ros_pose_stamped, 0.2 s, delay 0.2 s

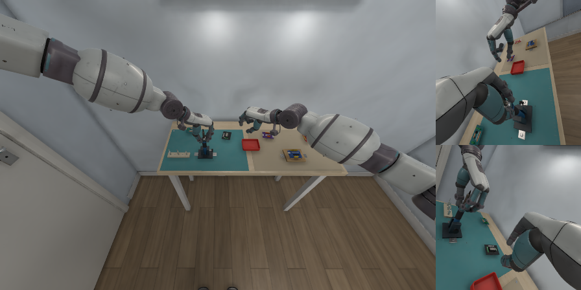R 774 -145 928, 27 26 -93, 65 66 38, 16, tips 21 32 153, 23 83 154, 9 54 93. L 701 68 914, -2 -1 -100, -53 85 0, 13, tips 20 -38 153, 34 -69 154, 9 -74 154. Base. Head 0 49. Camera 193 1 1443, 66 0 -75, 0 -100 0
right_pose: {position: {x: 0.7742, y: -0.1452, z: 0.9275}, orientation: {x: 0.373, y: 0.908, z: 0.177, w: 0.075}}
right_gripper: {position: 0.0158}
right_thumb: {thumb_x: 0.0213, thumb_y: 0.0324, thumb_z: 0.1535}
right_index: {index_x: 0.0228, index_y: 0.0830, index_z: 0.1545}
right_middle: {middle_x: 0.0088, middle_y: 0.0543, middle_z: 0.0929}
left_pose: {position: {x: 0.7005, y: 0.0685, z: 0.9143}, orientation: {x: 0.278, y: -0.960, z: 0.004, w: 0.010}}
left_gripper: {position: 0.0130}
left_thumb: {thumb_x: 0.0198, thumb_y: -0.0383, thumb_z: 0.1534}
left_index: {index_x: 0.0339, index_y: -0.0692, index_z: 0.1540}
left_middle: {middle_x: 0.0089, middle_y: -0.0741, middle_z: 0.1540}
base: {forward: 0.0000, left: 0.0000, turn_left: 0.000}
head: {pan: -0.001, tilt: 0.850}

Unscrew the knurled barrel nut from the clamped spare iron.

right_pose: {position: {x: 0.7744, y: -0.1460, z: 0.9275}, orientation: {x: 0.373, y: 0.908, z: 0.177, w: 0.075}}
right_gripper: {position: 0.0161}
right_thumb: {thumb_x: 0.0209, thumb_y: 0.0320, thumb_z: 0.1526}
right_index: {index_x: 0.0223, index_y: 0.0833, index_z: 0.1545}
right_middle: {middle_x: 0.0088, middle_y: 0.0542, middle_z: 0.0932}
left_pose: {position: {x: 0.6995, y: 0.0673, z: 0.9124}, orientation: {x: 0.338, y: -0.941, z: -0.003, w: 0.010}}
left_gripper: {position: 0.0000}
left_thumb: {thumb_x: 0.0267, thumb_y: -0.0593, thumb_z: 0.1474}
left_index: {index_x: 0.0322, index_y: -0.0637, index_z: 0.1520}
left_middle: {middle_x: 0.0083, middle_y: -0.0668, middle_z: 0.1511}
base: {forward: -0.0001, left: 0.0000, turn_left: 0.000}
